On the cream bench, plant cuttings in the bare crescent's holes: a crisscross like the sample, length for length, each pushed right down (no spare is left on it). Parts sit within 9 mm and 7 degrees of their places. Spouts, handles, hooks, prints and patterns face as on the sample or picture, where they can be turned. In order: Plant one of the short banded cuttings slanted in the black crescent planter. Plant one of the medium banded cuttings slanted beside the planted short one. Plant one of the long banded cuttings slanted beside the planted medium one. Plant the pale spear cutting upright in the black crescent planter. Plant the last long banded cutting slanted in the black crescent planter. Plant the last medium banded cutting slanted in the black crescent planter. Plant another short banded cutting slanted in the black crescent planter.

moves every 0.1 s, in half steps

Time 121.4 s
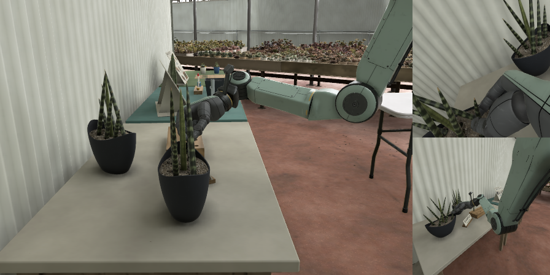C517 R487567477487543411404516522000t522544648i523566649m508554576r487551567e596546476

R500506496t500503499i500497499
R499502497t500499500i500501500
hold
R501502498i500501500
Rt500499500i500501500
Rt500497500i500503500
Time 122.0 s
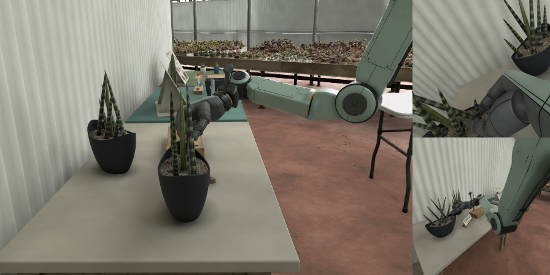C517 R487567477488544411404517521000t522542649i523569650m508554576r487551567e596546476

Rt499493500i499507500m500500502r500499503
Rt499490500i498512500m500497505r500499506
Rt499492500m500499508r500499506
Rt499496500m500500505r500499507
R499498502t499499500m499501507r500499506
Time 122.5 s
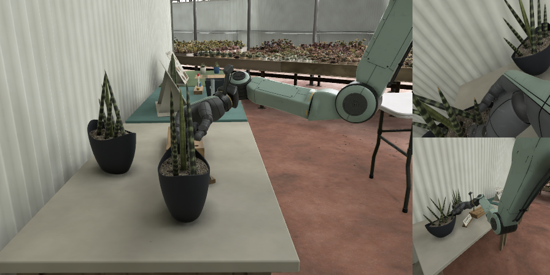C517 R487567476488544411404517521016t520532649i521581650m508552583r487549576e596546476

R501496512m499500506r500499505
R504496524m500499504
R509494542m500500502
R510490558
R512486574m500501501
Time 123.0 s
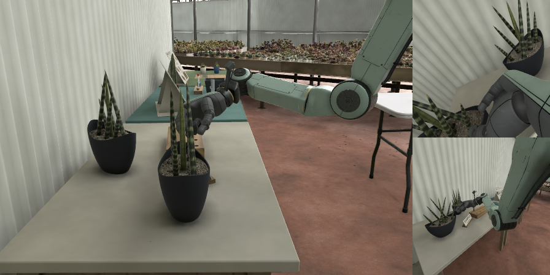C517 R488565487488544411404517522016t520531649i521581650m508552589r487549580e594544480

R515486582
R514488575
R511488562
R508490544
R505496527
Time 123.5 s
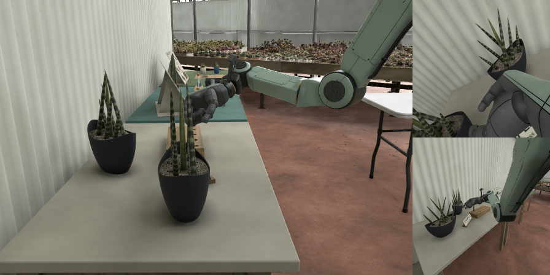C517 R491562505488543411404517521016t520531649i521581650m508552589r487549580e590540491

R503498512
hold
hold
hold
hold
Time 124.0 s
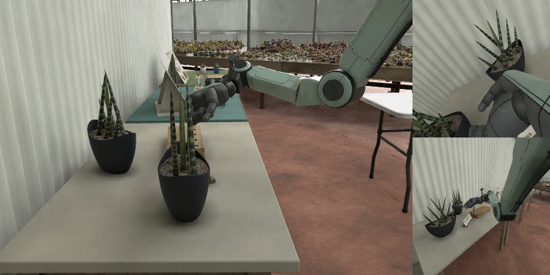C517 R492562506488544411404517521016t520531649i521581650m508552589r487549580e590540492

hold
hold
hold
hold
hold
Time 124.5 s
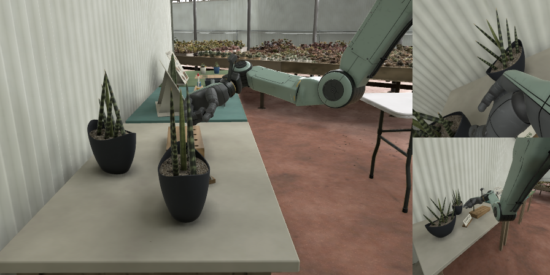C517 R492562506488544411404517521016t520531649i521581650m508552589r487549580e590540492

done
